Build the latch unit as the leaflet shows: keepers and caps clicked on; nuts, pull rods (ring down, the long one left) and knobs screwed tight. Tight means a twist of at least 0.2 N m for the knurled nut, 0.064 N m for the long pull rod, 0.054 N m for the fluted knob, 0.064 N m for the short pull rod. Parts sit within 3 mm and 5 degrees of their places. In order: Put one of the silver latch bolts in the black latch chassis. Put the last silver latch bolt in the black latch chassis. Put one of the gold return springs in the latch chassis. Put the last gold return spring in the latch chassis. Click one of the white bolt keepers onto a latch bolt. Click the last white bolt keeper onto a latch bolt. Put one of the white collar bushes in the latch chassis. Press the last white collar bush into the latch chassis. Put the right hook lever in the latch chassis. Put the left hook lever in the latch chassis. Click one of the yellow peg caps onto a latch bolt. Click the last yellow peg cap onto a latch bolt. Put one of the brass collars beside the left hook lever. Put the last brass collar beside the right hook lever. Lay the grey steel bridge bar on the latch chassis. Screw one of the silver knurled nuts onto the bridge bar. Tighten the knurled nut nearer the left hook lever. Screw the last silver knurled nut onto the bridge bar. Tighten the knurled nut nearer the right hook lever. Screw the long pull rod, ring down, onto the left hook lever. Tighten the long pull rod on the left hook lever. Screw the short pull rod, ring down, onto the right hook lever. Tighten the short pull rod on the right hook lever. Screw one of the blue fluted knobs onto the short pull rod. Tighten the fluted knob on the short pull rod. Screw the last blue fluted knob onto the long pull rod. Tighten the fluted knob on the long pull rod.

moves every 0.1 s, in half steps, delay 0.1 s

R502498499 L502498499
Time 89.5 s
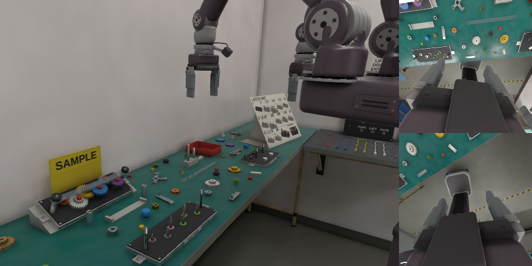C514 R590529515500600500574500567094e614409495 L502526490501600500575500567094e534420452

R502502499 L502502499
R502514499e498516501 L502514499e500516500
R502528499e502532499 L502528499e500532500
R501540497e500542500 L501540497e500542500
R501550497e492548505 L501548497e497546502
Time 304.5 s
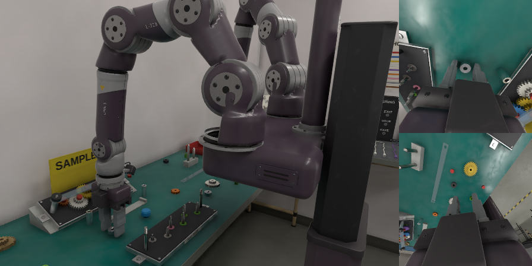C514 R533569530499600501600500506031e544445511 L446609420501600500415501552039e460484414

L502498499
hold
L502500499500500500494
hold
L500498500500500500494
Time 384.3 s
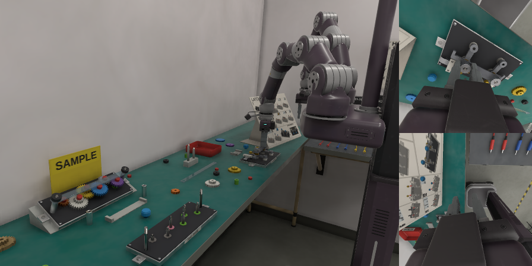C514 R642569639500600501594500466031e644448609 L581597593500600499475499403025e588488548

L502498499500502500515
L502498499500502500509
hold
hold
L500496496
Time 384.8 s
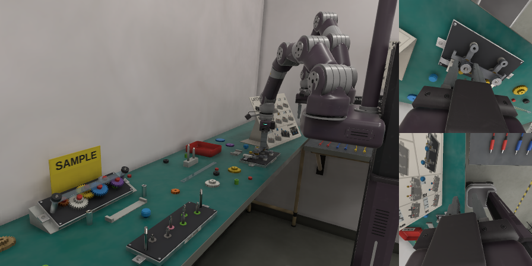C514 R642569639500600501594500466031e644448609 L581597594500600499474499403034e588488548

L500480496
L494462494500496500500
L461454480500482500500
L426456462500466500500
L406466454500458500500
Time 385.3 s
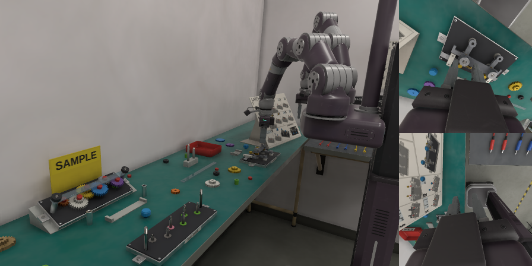C514 R642569639500600501594500466031e644448609 L580591593500600499477499403034e586482546

L396476450500458500500
L393484448500458500500
L394486447498456501500
L393484448498456501500
L393484448498456501500
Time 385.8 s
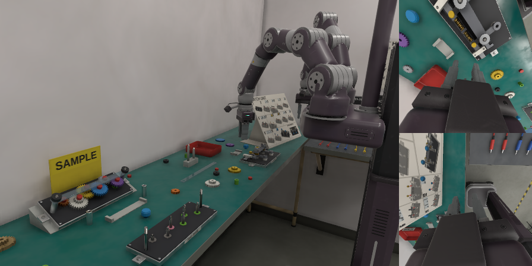C514 R642569639500600501594500466031e644448609 L550584579501600500519500402034e570476537

L393484448498456501500
L393486448498458501500
L393484448501458502500
L394484447499456503500
L393484448498456501500
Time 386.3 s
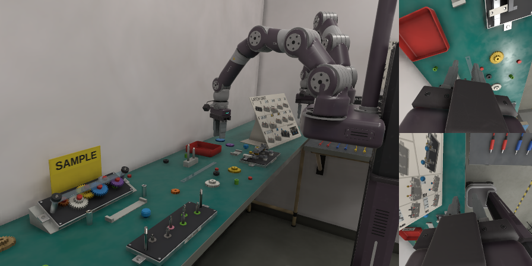C514 R642569639500600501594500466031e644448609 L521580566501600500556499417034e555476528

L395488449498458501500
L405496452499460503500
L419504460501466502500
L448516474500478500500
L477522486498488501500
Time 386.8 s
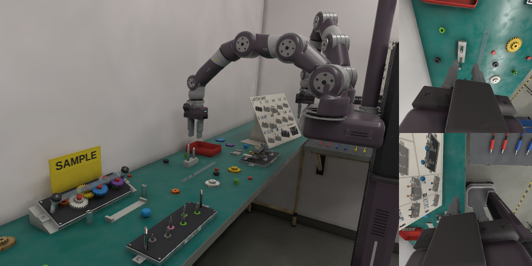C514 R642569639500600501594500466031e644448609 L495578554501600500582499443034e541483520

L495516496499496503500
hold
L502500499
hold
L500500496500500500489
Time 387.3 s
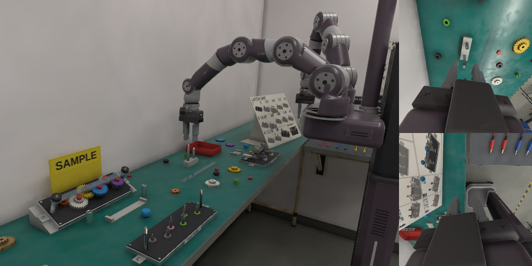C514 R642569639500600501594500466031e644448609 L492582553501600499585499448034e539487520

L491510487
L487522480
L491534482
L497540492
L501542497
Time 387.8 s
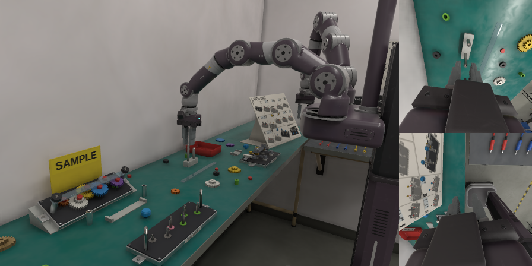C514 R642569639500600501594500466031e644448609 L490586550501600499585499448023e537490519

L502542499
L502534499
L501526497
L501514497
hold
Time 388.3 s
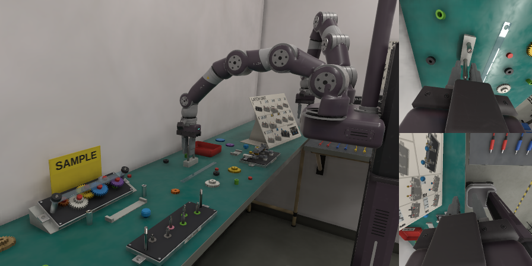C514 R642569639500600501594500466031e644448609 L490597550501600499585498448023e536498520

hold
hold
L501498497501500502492
hold
hold
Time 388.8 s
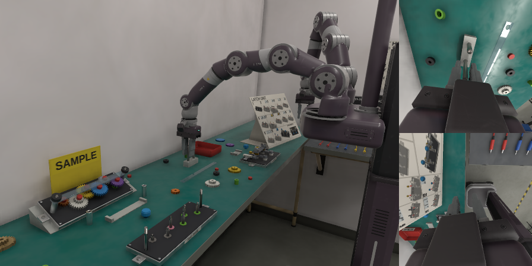C514 R642569639500600501594500466031e644448609 L490598550500600500585499448023e536498520

hold
hold
hold
L501498497500500500494
hold
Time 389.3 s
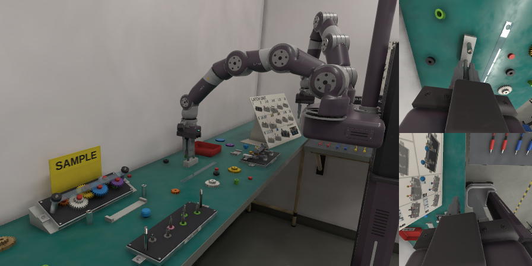C514 R642569639500600501594500466031e644448609 L490597550500600500585500448009e536498520

L502498499502500499496
hold
L501496497500500500500
L499484498
L499466498
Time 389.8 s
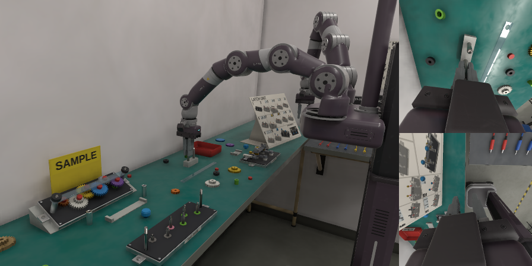C514 R642569639500600501594500466031e644448609 L490597550501600500585499448009e536498519

L501448497
L503436498500494500500
L517426501500460500500
L534422504499424498500
L556438509499408498500
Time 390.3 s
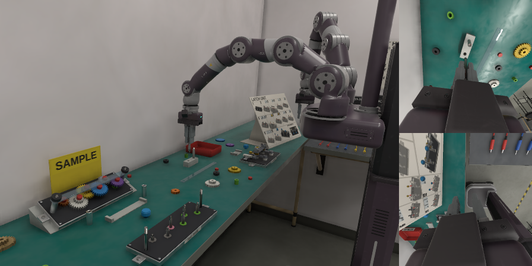C514 R642569639500600501594500466031e644448609 L492581551500600500594500466009e539487518

L575460513501406497500
L589478516501406497500
L592490517501406497500
L592498517499404498500
L592500517501404497500
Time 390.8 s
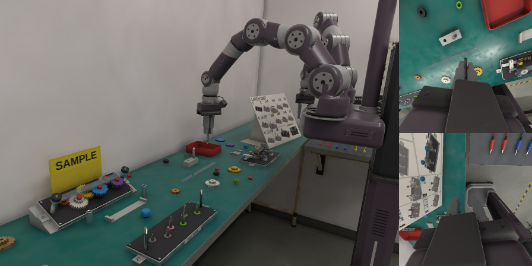C514 R642569639500600501594500466031e644448609 L513574555500600500586500551009e550471520

L595500517501404497500
L594498516501406497500
L594498516502406499500
L594500516502404499500
L592500517501404497500
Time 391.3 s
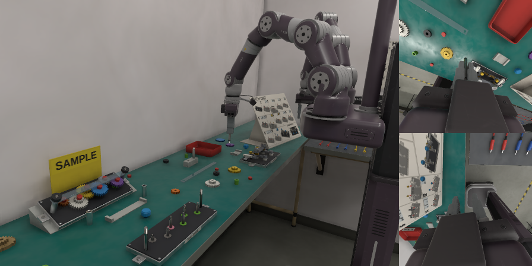C514 R642569639500600501594500466031e644448609 L538574560499600500514500599009e564464523

L592500517501406497500
L594500516499406498500
L594500516502404499500
L592502517502406499500
L590508518501406497500
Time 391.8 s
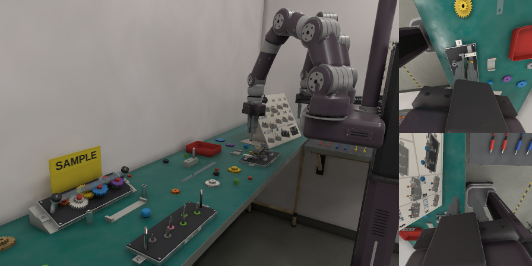C514 R642569639500600501594500466031e644448609 L560574565499600499439500579009e577461527

L582528513501404497500
L569546510502410499500
L539550506502444499500
L513546499
L502534496
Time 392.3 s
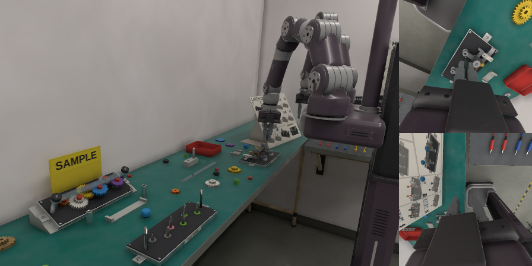C514 R642569639500600501594500466031e644448609 L579583569500600499401500513009e587466533

L501520497
L501508497
hold
hold
L501500497
L501504497
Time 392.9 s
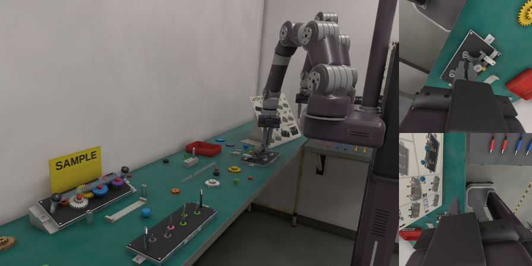C514 R642569639500600501594500466031e644448609 L579588569500600500401500513009e586470536

L502506499
L502506499
L501504497
L501504497
L501504497
